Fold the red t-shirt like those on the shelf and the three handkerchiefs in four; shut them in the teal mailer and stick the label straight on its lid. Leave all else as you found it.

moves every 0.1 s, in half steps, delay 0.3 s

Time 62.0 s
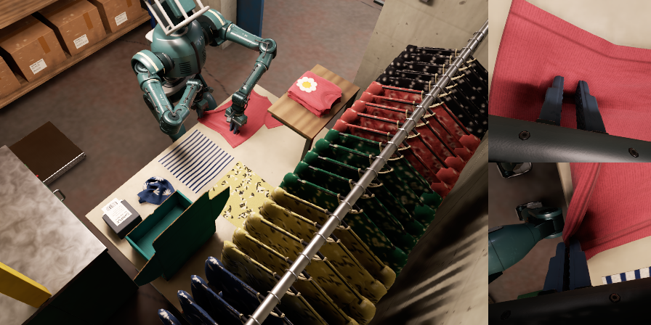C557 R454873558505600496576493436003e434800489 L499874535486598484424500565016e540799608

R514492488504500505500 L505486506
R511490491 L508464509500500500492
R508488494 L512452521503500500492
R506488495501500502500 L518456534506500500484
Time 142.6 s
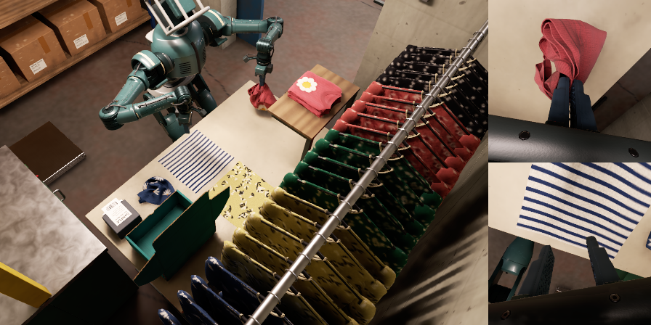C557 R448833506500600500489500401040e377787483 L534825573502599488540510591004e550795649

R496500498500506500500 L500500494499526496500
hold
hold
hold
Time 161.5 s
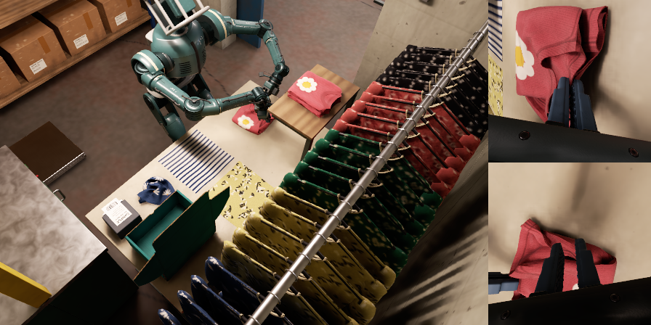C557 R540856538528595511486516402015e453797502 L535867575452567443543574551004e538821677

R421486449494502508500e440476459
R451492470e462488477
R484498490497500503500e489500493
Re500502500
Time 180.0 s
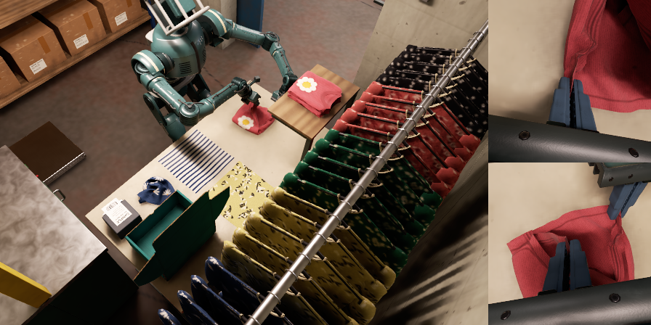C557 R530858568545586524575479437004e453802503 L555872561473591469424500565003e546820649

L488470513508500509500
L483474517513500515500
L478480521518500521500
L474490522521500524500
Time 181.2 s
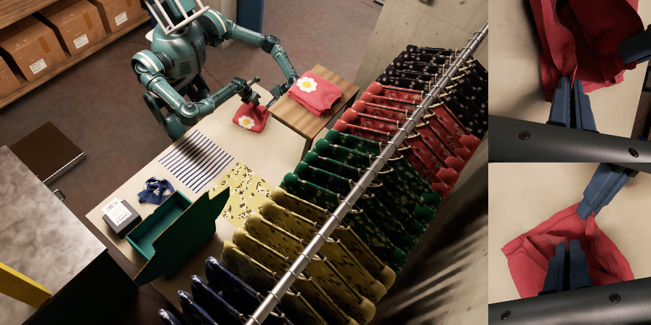C557 R530857568545586524575479437004e453802502 L543867572439579499434450557003e546820641

hold
hold
hold
hold
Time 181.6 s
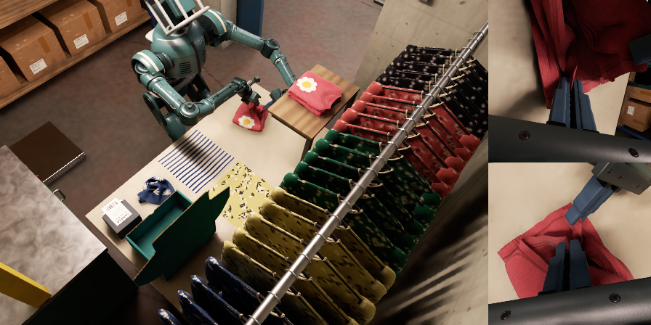C557 R530857568545586524575479437004e453802503 L540870574432573508440438551003e545821636

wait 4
L500504503
L500508503502500499512
hold
hold
hold
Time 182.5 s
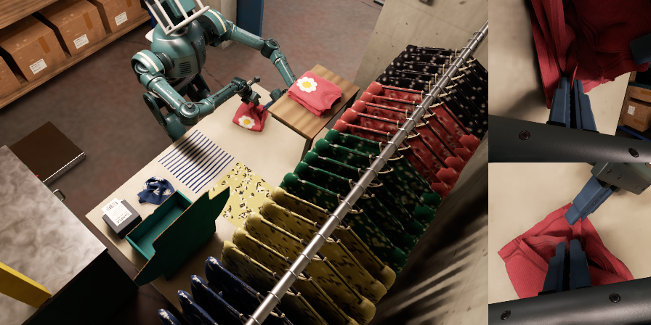C557 R530858568544586524575479437004e453802503 L541871574433573509440439551009e545821637

hold
L503498500
L506494500
L512486498
L520478496
L527470495
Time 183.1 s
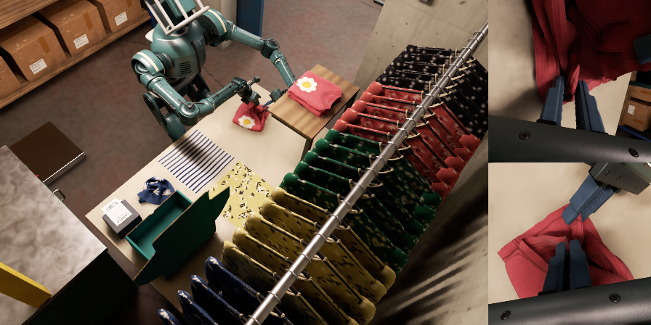C557 R530858568545586524575479437004e453802503 L541870574433573509440439551015e545821636

L531466500499500498500
L536468514491500489500
R503502500501500502500 L538470533483500480500
R511506507499498508500 L540470542481500477500
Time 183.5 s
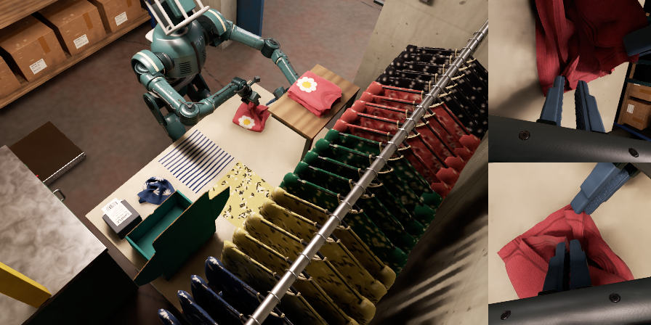C557 R530858568545586524575479437004e453802503 L547864573433574508440439551015e546817634

R519510510494496515500 L540470542479500476500
R525510511494494518500 L541470539478500477500
R525510511494494518500 L538470542481500477500e498476572
R523512512494496518500 L525472552482500476500e493474582
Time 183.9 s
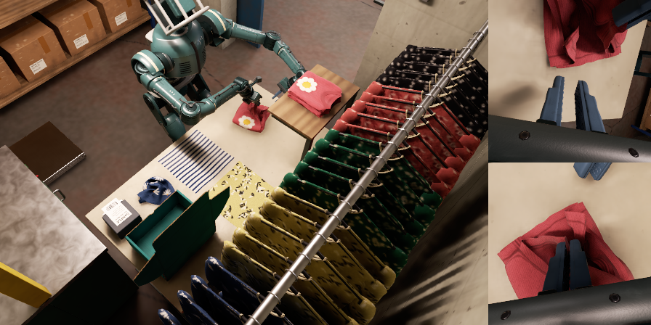C557 R532859569539589523577483438004e456801506 L555857581446584497431458559015e548813648

R523512512494496518500 L512472561483502477500
R519518510494490518500 L503472568485502476500
R515524508494486518500 L497476568488500479500
R514526507496486517500 L495486544493500488500
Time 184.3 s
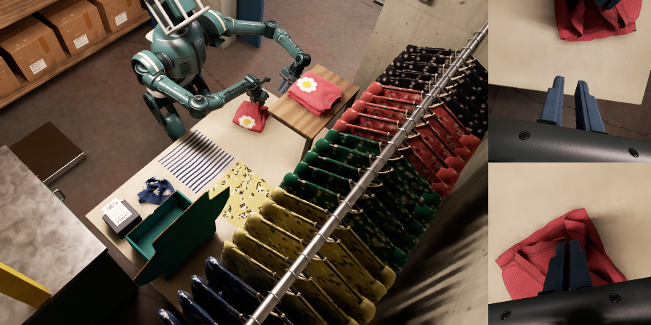C557 R538861572525595521581491442004e464801516 L561851592462591485425480563015e546808667

R515528506496486517500
R515530506496484517500
R512526505496486517516
R507516505496492511500
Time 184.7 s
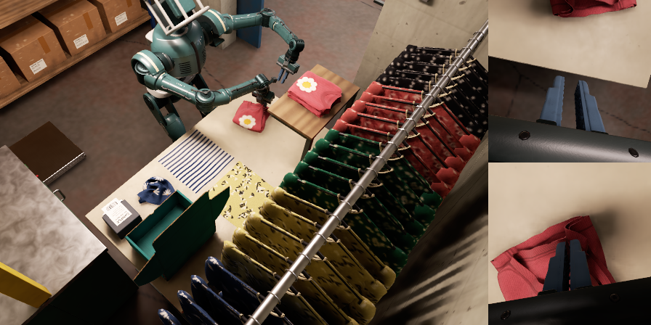C557 R541867573510598519587501451004e470804528 L561847602472594479424492564015e541805680

R503508500497496503520
R500502497499500498500
hold
hold
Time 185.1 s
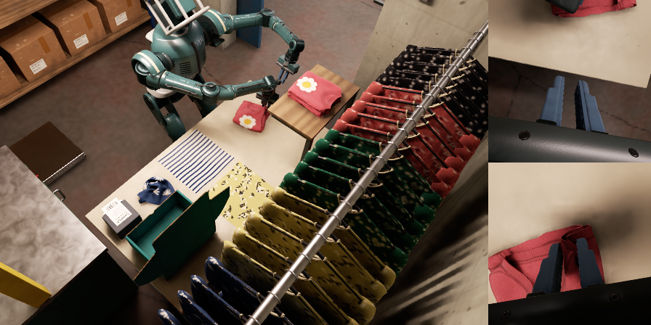C557 R543871574500599517590507458028e473806538 L561848602472594479424491564015e541805680

R502498499
R502488499
R499476498
R496462495e498474486
R490452488e495466473
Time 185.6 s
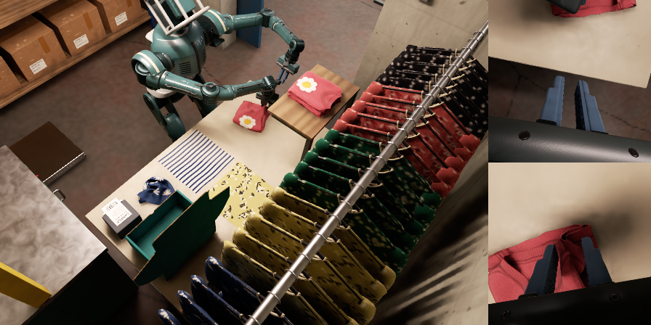C557 R543870574501599517590506457030e473806537 L561848602472594479424491564015e541805679

R473452468499500498500
R459458448497500497500
R453460438496500495500
R451462436496500495500
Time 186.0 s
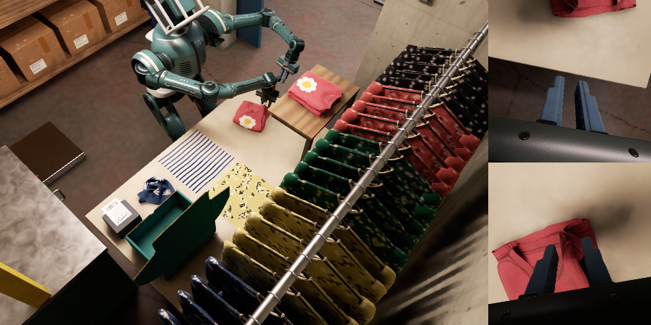C557 R541861572502599517590506457030e471800530 L561848602472594479424491564015e541805679

R450470435496500498500e452474428
R447476435497502500500
R445484434497504500500
R443490433496504501500
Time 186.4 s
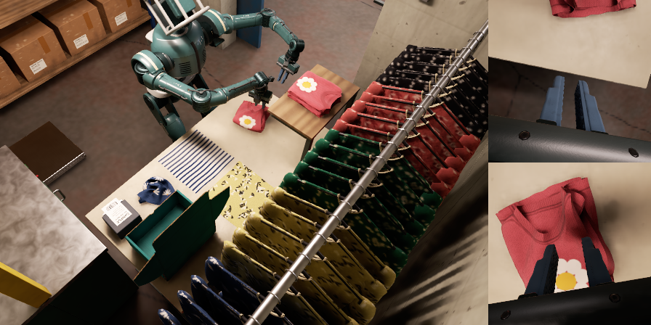C557 R530853559505599514590502457030e461794512 L561848602472594479424491564015e541805679

R445492431496504501500
R445490431496504501500e439488449
R443490433496506501500e439482455
R445490434496506501500
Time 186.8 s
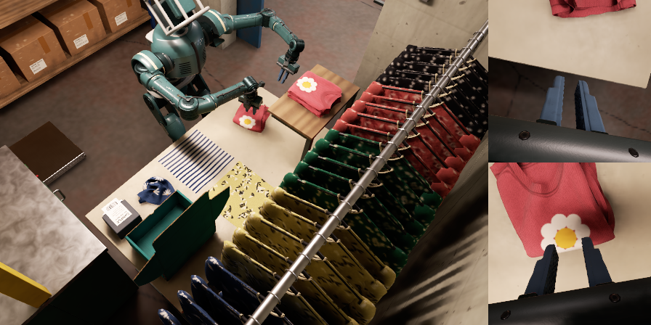C557 R518850544506599511589500454030e449792498 L561848602472594479424491564015e541805679

R446492433496504501500
R449490436496504501500 L500498500
R468494462
R490498488
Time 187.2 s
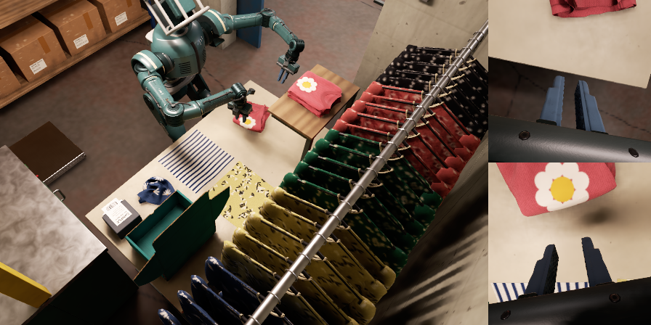C557 R506847529506599508587499451030e434790489 L561848602472594479424491564015e541805679

hold
hold
R519510531498496501540
R537520566497492503540
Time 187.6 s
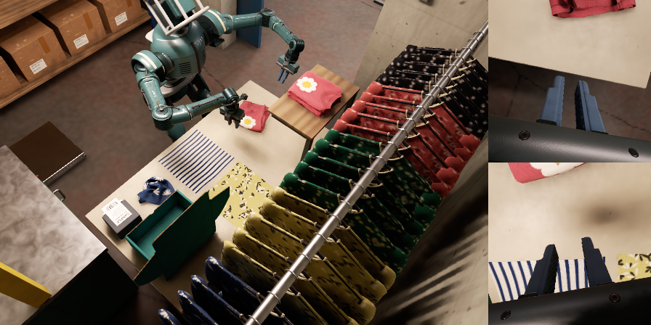C557 R500846522506600507586498450030e429789487 L561847602472594479424491564015e541805679

R546524579495490504540e575504542
R546522576495490504540e577498550
R543520576494490502537
R543522576496490501500
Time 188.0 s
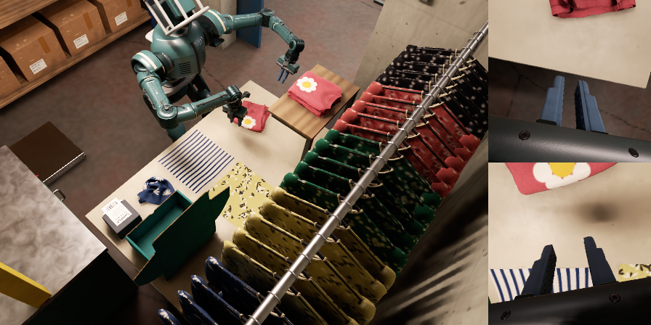C557 R505849531504600505588499453044e440790492 L561847602472594479424491564015e541805679

R543522576497490503500
R541522573497490503500
R533524558497494503500
R525526542498496501500
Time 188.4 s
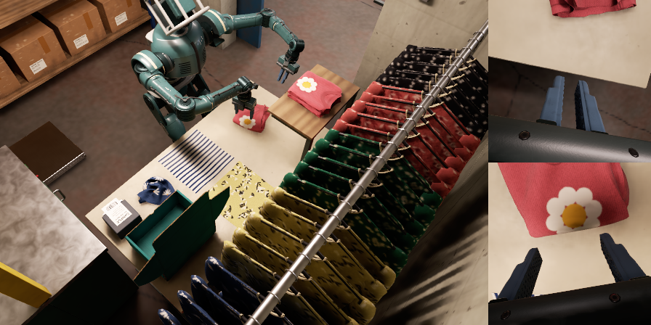C557 R515854548501600502592500460080e456792505 L561847602472594479424491564015e541805679

R520528530
R517528523
R510528515
R505526506
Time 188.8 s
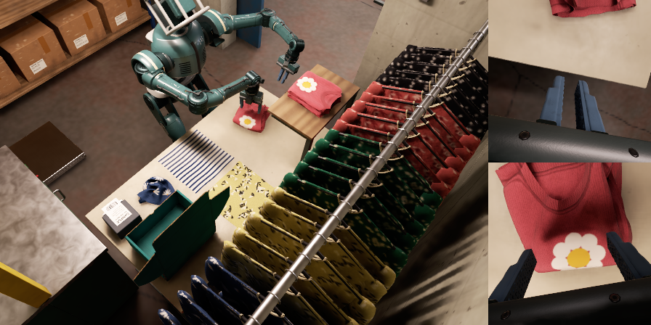C557 R522859560499600500593501464085e464796515 L561847602472594479424491564015e541805679

R501526502e504508505
R501528502 Le500498500
R501526502
R500524500
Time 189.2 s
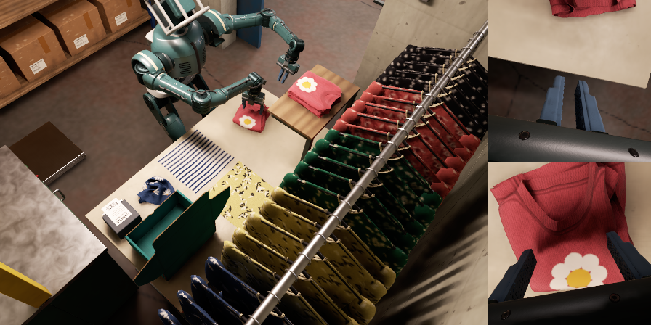C557 R524865562500600500593500464085e465799518 L561847602472594479424491564015e541806679

R499516498
hold
hold
hold
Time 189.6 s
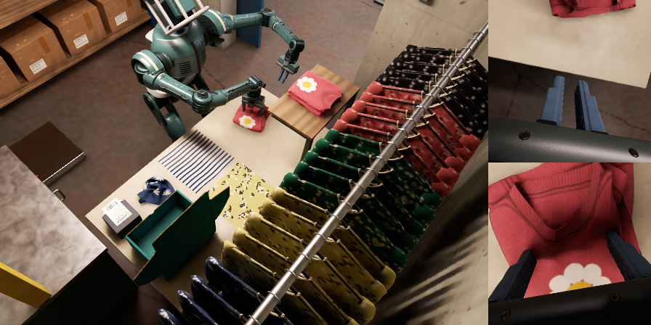C557 R524871563500600500593500465085e465800519 L561848602472594479424491564015e541805679

hold
R500502500
R500504500502502499500
R500508500
R500508500
R500506500
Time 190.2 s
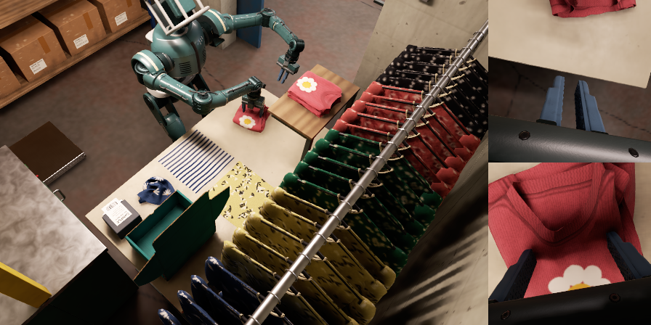C557 R524871562500600500593500464085e465801518 L561847602472594479424491564015e541805680

R500506500
R500508500
R500508500
hold
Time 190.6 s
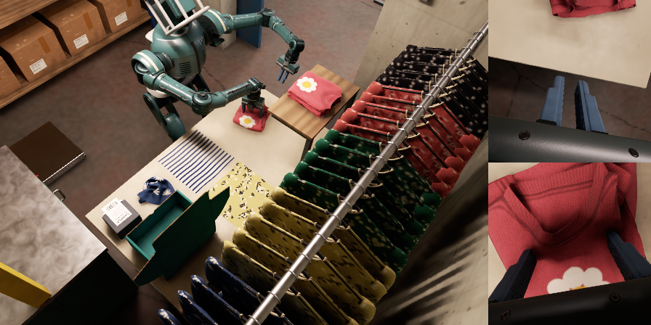C557 R524873562500600501593500464085e465802518 L561847602472594479424491564015e541805680

hold
R500504500
R500506500
hold
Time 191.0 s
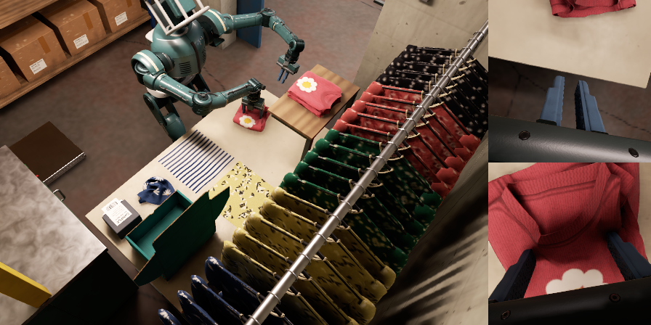C557 R524874562500600501593500464085e465802518 L561847602472594479424491564015e541805680

R500504500
R500506500
hold
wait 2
R500506500
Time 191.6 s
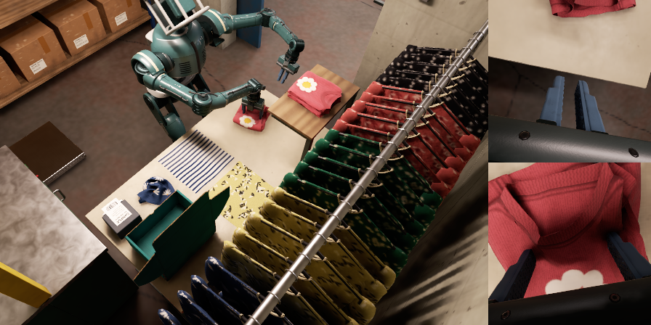C557 R524874562500600501593500464085e465802518 L561847602472594479424491564015e541805680

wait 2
R500506500500500500492
R500508500
hold
R500506500
R500506500500500500495
hold
R500508500500500500492
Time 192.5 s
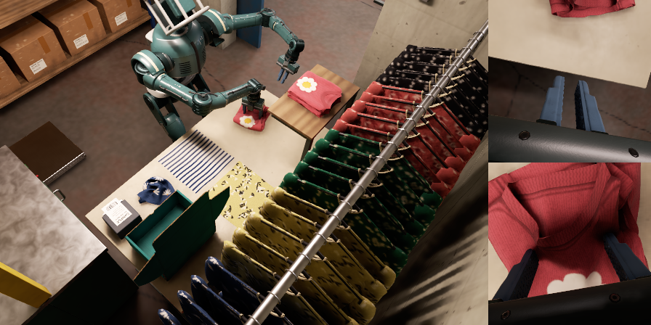C557 R524874562500600500593500464078e465803519 L561847602472594479424491564015e541805680

hold
R500506500498500501494
hold
R499508498500500500495
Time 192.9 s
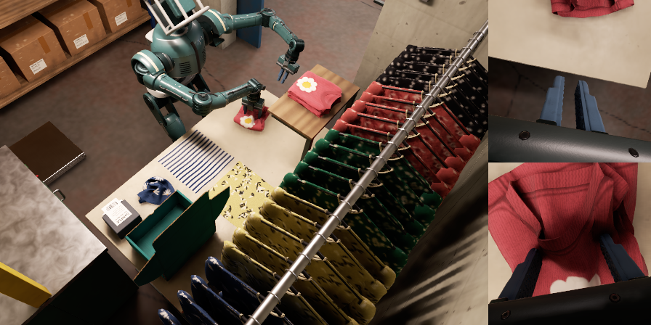C557 R524874562501600500593500464066e465803519 L561847602472594479424491564015e541805680

hold
R499506498500500500497
hold
R500508500500500500495
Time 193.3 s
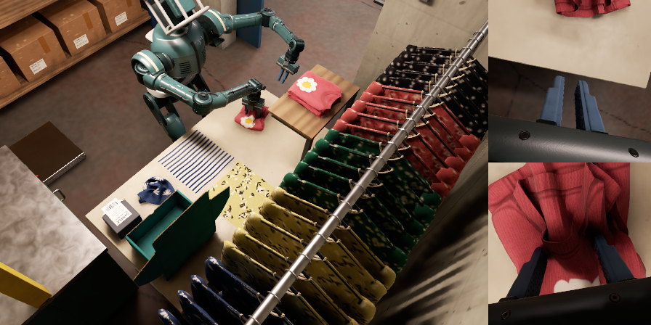C557 R524874562500600500593500464056e465802519 L561847602472594479424491564015e541805680

hold
R498506501500500500493
hold
R499508498500500500493
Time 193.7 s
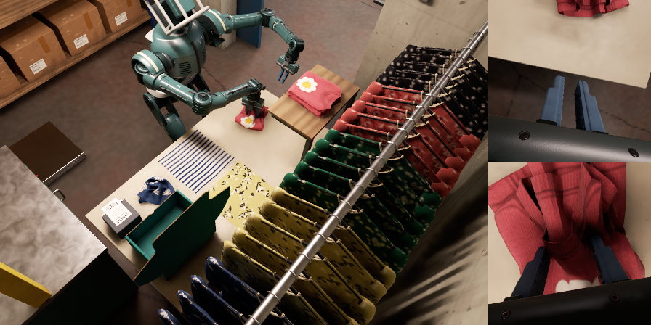C557 R524874562501600500593499464049e465803519 L561847602472594479424491564015e541805680

hold
R499506498501500502493
hold
R500508500500500500493
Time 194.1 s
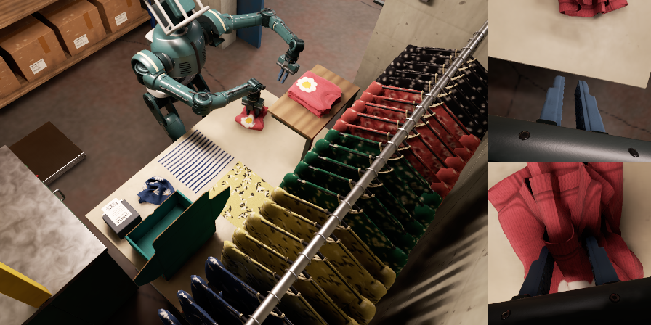C557 R524874562501600500593499464037e465802519 L561847602472594479424491564015e541805680

hold
R500508500500500500493
hold
R499506498498500501492
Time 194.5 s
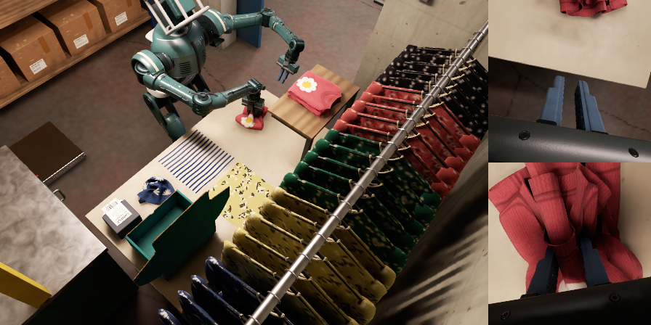C557 R524874562501600500593499464025e465803519 L561847602472594479424491564015e541805680

hold
R498508501501500502492
R498508501501500502492
R497508500500500500494
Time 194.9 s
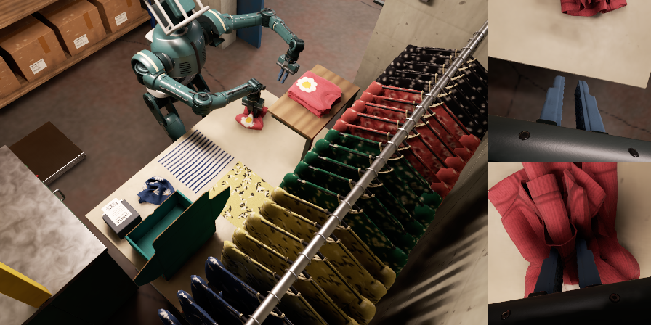C557 R524874562501600500593499464015e465802519 L561847602472594479424491564015e541805680

R497508500500500500494
R498508501501500502494
hold
hold
